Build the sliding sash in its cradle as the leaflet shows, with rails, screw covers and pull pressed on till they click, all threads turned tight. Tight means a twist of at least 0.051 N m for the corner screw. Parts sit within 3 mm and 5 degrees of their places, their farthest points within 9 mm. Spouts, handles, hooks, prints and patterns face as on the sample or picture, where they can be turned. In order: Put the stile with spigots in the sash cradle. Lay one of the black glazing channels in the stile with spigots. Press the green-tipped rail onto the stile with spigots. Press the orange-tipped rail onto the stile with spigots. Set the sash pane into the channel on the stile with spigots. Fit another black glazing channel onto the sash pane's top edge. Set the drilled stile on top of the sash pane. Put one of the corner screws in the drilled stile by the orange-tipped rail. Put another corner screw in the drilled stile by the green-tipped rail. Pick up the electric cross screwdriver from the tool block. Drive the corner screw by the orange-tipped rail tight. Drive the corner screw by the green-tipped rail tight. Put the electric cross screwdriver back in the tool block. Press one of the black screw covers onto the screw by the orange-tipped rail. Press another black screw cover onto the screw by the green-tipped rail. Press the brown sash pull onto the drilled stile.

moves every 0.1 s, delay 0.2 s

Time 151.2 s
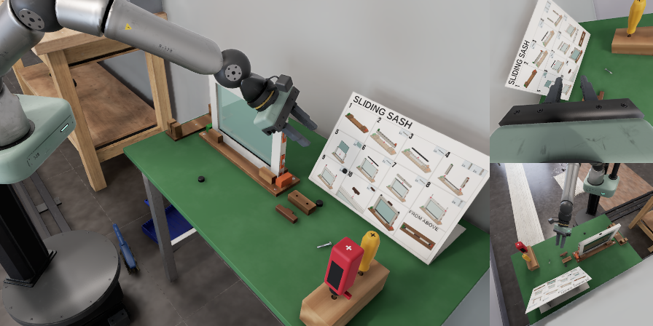C539 R533620421574567494457541420036e404550427

R503502495515511498500e501504496
R502502493515511498500
R503503494515511498500
R503503494515511498500
R503503494515510498500
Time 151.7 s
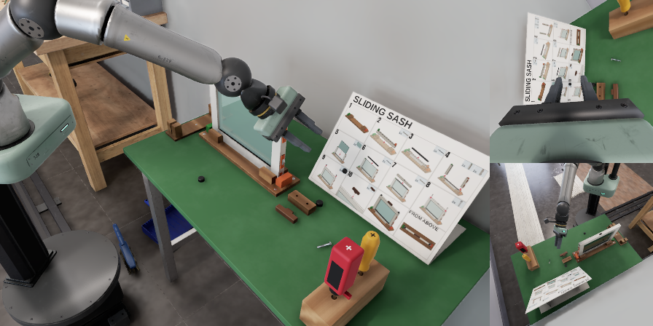C539 R534622417576565497444563446036e405553423

R502502494515510498500
R502502494515511498500
R503503494515511498500
R503504494515510499500
R503504494515510499500
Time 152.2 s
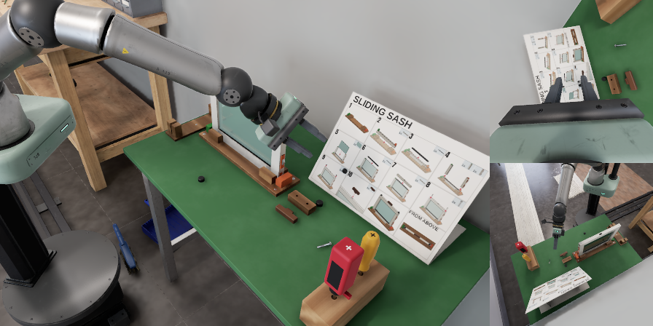C539 R536623414578562499439576479036e405555421

R503503495515510499500
R503503494516510499500
R503503493516510499500
R502503493515510499500
R503504495515510499500
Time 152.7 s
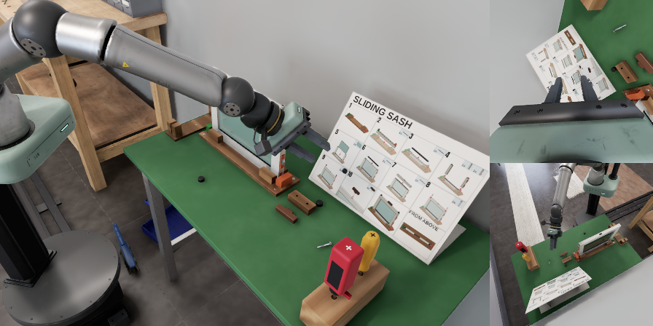C539 R538625411580561502440578515036e406559418

R503504494516510499500
R503504494516509499500
R502504494516509499500
R503505493516509499500
R503504493516509499500
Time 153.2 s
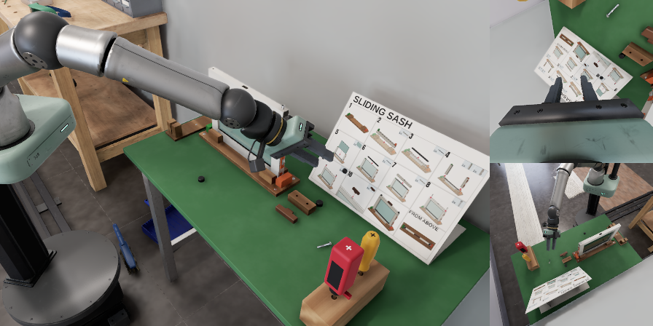C539 R539627407581558505447569549036e406563414

R503505493516510500500
R503505494516510500500
R503505494516509500500
R503506492516509500500
R503507493516509500500
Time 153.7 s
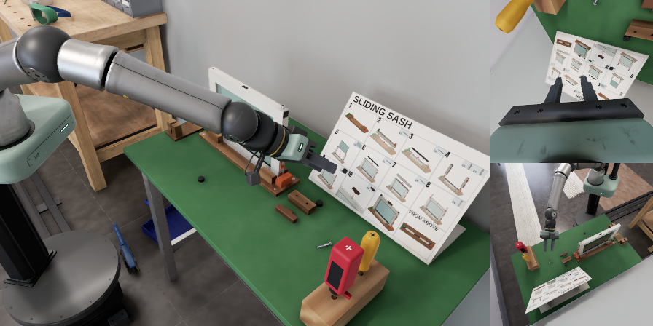C539 R541630404583556507459550577036e407568411

R503507493516508500500
R504508492516508500500
R504510492516508500500
R503512492515508500500
R503512491513507500500
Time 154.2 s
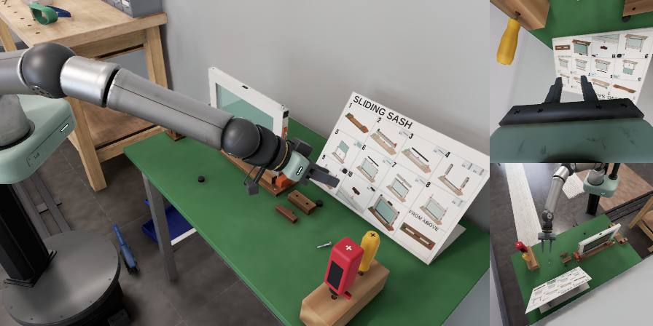C539 R543634399584553511474523594036e408575409

R503512493510505500500
R502511494506503501500
R501506496503502500500
hold
R500500500500500500500
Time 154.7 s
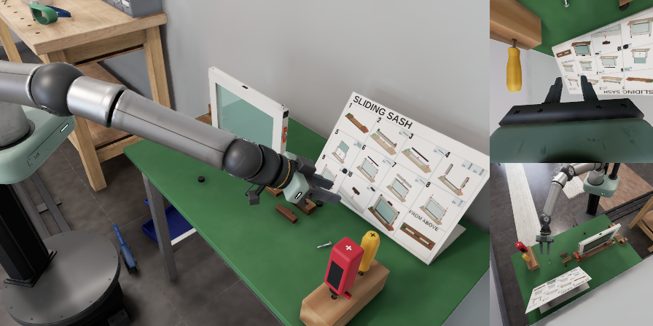C539 R544640395585551513485501599036e410584407

hold
hold
hold
R500504500e499506498
R500510500e500512498
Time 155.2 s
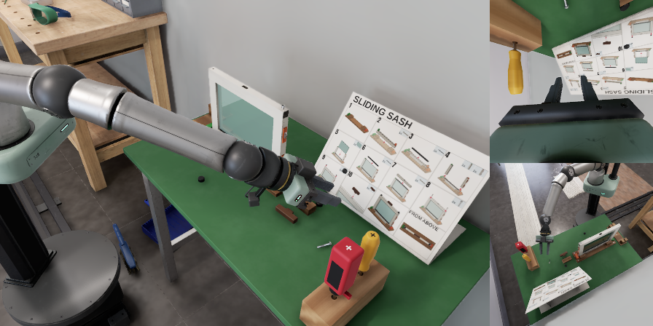C539 R544641395585551513485500599036e410584407

R500517500e500518499
R500522500e500522499
R500527500e500526499
R500525500e500524499
R500523500e500523500
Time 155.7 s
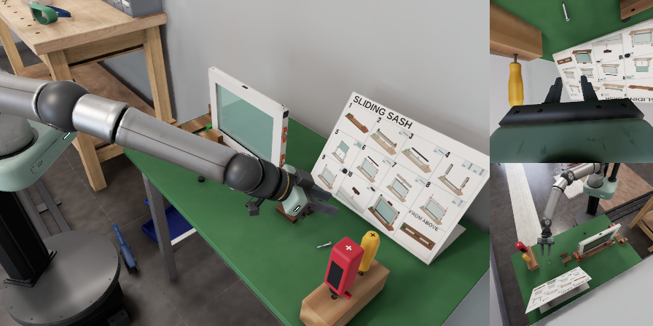C539 R544650395585551513485500599036e410592406

R500520500e500521500
R500521500e500521500
R500521500e500521500
R500521500e500521500
R500521500e500521500
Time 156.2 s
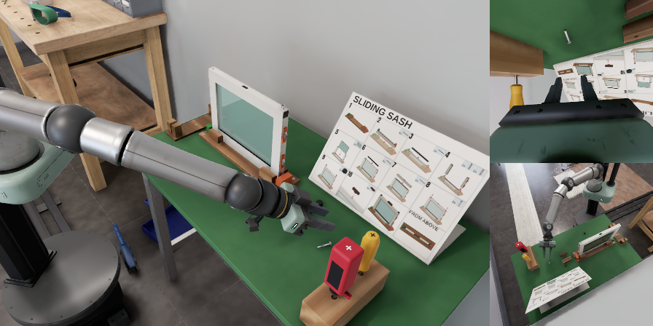C539 R544662395585551513485500599036e410605406

R500520500e500520500
R500516500e500517501
R500510500e500512501
hold
hold
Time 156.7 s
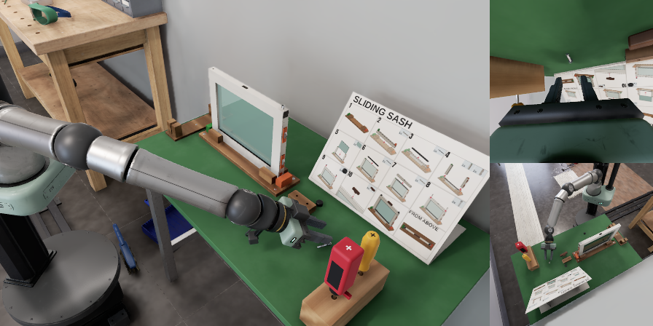C539 R544673395585551513485500599036e410616406

hold
hold
hold
R505509501
R509516501500499499500
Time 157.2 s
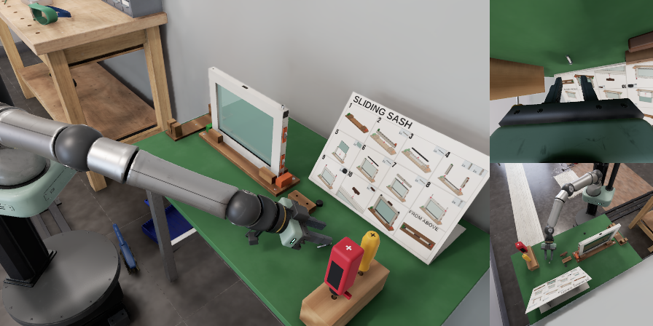C539 R544673395585551513485500599036e410617406

R510518502
R508514501
R508512502
R506510501
R503505500
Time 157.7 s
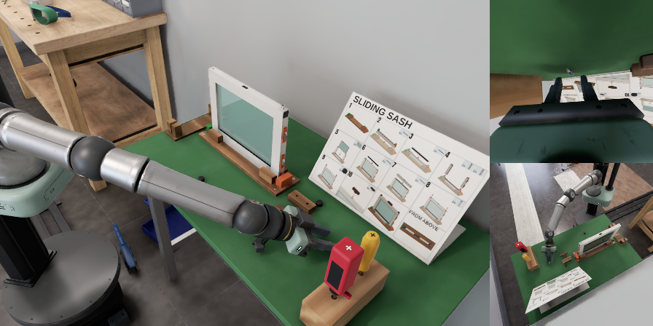C539 R548680396585550513484500599036e414627410

R501502500
hold
R500500500500500500492
hold
R500500500500500500492
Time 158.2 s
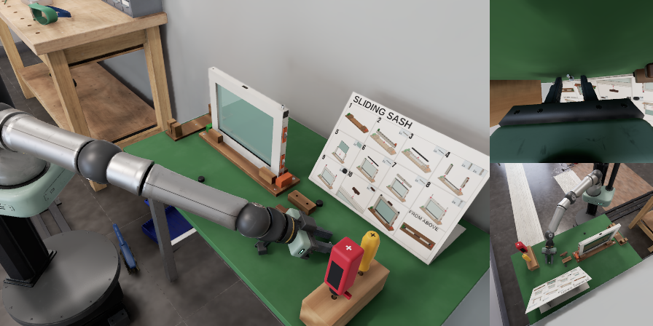C539 R550682396585550513484500599036e415632413

hold
R500500500500500500492
hold
R500500500500500500494
hold
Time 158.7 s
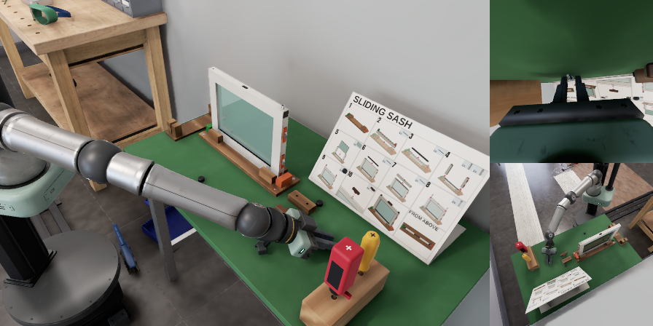C539 R550682396585550513484500599015e415632413

R500500500500500500497
hold
R500500500500500500497
R500500500500500500497
R500500500500500500497
R500500500500500500497
hold
R500499500
R497492501
R493484502
R482482505
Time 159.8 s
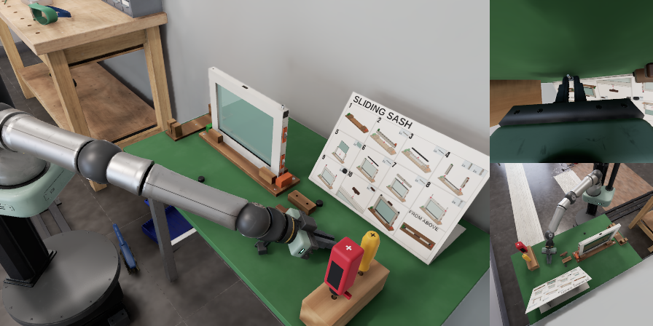C539 R550682396585550513484500599009e415631413

R470487509
R460489511
R453493514
R450496516
R449499516
